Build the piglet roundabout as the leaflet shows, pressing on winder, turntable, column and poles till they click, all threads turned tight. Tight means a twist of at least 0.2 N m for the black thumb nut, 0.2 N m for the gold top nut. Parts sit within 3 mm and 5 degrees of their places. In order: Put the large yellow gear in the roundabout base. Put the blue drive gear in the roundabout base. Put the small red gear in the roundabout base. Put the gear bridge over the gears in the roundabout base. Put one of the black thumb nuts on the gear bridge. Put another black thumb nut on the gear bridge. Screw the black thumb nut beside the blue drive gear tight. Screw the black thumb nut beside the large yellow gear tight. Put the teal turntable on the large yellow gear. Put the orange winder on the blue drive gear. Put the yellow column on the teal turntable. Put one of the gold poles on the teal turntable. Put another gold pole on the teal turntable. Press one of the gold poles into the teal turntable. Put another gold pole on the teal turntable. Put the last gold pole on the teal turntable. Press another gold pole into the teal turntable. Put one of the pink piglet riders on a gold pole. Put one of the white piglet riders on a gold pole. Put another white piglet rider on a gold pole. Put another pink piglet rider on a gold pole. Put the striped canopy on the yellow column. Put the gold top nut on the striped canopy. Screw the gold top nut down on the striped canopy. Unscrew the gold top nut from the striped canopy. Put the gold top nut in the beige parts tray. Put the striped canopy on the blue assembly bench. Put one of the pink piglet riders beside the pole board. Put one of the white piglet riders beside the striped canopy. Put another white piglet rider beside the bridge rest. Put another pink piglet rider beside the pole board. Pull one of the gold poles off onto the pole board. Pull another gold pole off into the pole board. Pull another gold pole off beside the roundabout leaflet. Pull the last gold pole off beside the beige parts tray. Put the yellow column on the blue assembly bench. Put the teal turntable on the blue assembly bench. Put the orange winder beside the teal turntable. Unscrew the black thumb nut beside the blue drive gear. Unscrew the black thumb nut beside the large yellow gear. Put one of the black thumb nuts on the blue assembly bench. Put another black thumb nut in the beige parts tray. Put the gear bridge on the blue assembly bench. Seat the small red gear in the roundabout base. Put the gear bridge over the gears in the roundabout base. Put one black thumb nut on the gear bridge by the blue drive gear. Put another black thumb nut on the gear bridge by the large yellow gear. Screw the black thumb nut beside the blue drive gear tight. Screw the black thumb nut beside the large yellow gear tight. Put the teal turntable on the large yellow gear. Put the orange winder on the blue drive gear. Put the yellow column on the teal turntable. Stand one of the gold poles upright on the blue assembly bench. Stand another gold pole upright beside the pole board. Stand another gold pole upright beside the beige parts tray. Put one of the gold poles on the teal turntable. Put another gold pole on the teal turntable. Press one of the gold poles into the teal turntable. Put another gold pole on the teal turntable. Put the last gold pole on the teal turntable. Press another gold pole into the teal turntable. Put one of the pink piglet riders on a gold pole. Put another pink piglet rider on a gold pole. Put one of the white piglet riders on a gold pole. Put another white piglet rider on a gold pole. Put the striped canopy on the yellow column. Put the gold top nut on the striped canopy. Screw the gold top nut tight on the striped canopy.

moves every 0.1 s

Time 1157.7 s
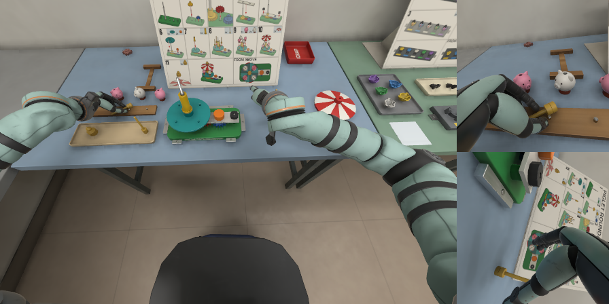C562 R531595346549564559426494567081t513490603i520589604m506590605e595580279 L410605348549582529551500414002t514472603i514449604m505463560e370565246 E501546

Lm500500497
L501497499m500500497
Lt499501501i500499501
Lt499502501i499498501m500500497
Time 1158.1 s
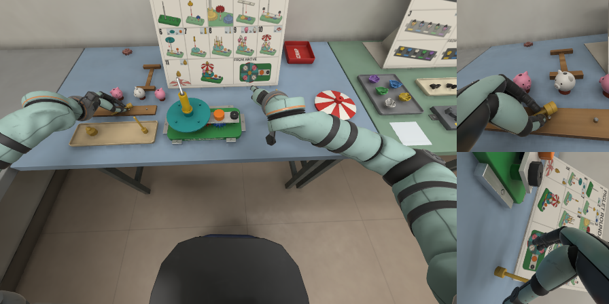C562 R531595346549564559426494567081t513490603i520589604m506590605e595580279 L410605348549582529551500414000t514469603i514451604m505463557e370565246 E501546

Lm500500499
Lt499500500i499500500
Lt499501501i499498501m500500506
Lt499498501i500501501
Li500502501m500500505
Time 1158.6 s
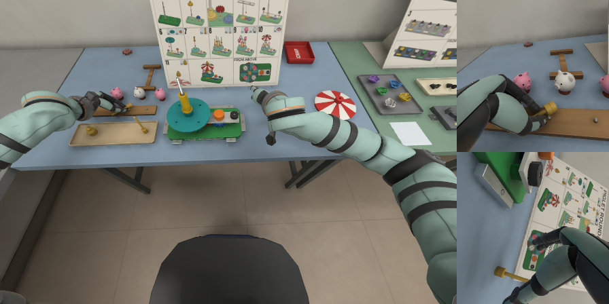C562 R531595346549564559426494567081t513490603i520589604m506590605e595580279 L410605348549582529551500414001t513470604i513449605m505464560e370565246 E501546

Lt500497500i501504500
Lt500496500i501505500
Lt500495500i501505500
Lt500498499i500502499
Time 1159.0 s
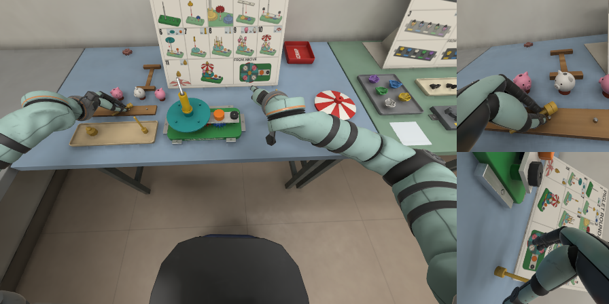C562 R531595346549564559426494567081t513490603i520589604m506590605e595580279 L410605348549582529551500414000t513468605i514452606m505464562e370565246 E501546

Lt500495498i501505498m500500498
Lm500500497
Li501506499
L500499499m500500497
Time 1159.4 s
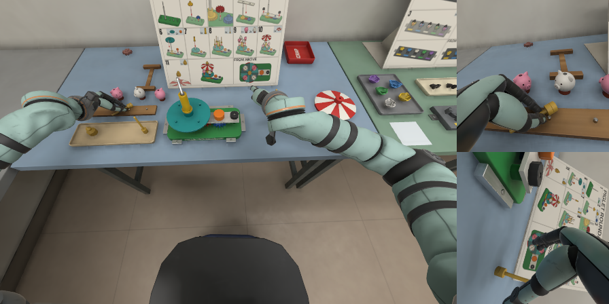C562 R531595346549564559426494567081t513490603i520589604m506590605e595580279 L410605348549582529551500414000t514468604i514453606m505464560e370565246 E501546

L497498498i500506498
L495498496
L494499495
L493498494
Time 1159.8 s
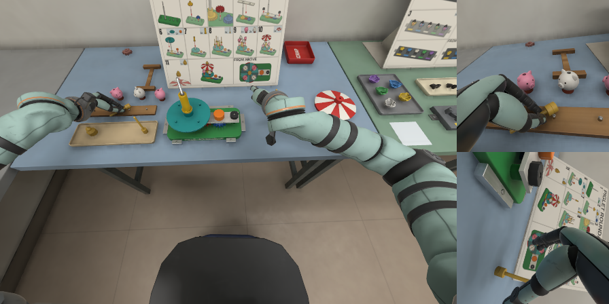C562 R531595346549564559426494567081t513490603i520589604m506590605e595580279 L408605346549582529551500414000t514468604i514454606m505463558e369564244 E501546

L493498495
L494498495
hold
hold
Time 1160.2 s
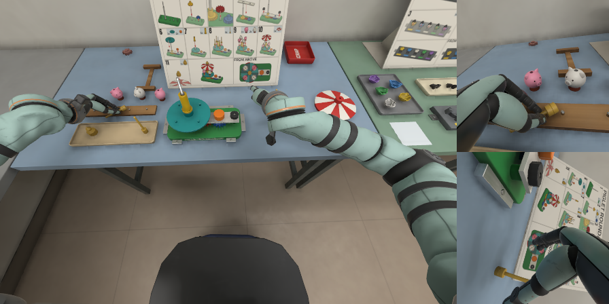C562 R531595346549564559426494567081t513490603i520589604m506590605e595580279 L405605345549582529551500414000t513468604i514454606m505463558e368562242 E501546

hold
Lt500497499i500502499
Lt501500500i500501500
Lt500501500i500499500
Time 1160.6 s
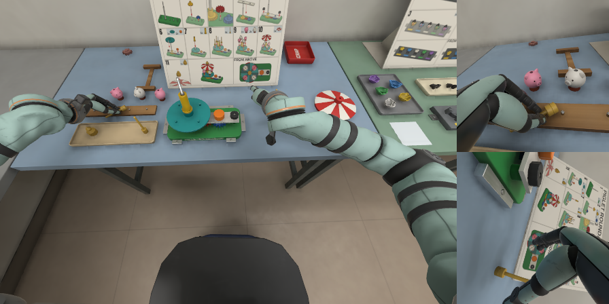C562 R531595346549564559426494567081t513490603i520589604m506590605e595580279 L405605345549582529551500414000t513468604i513453606m505463558e368562242 E501546

Lt500502500i500499500
Lt500503500i500498500
Lt500503500i500497500
Lt500510500i499491500m500500502
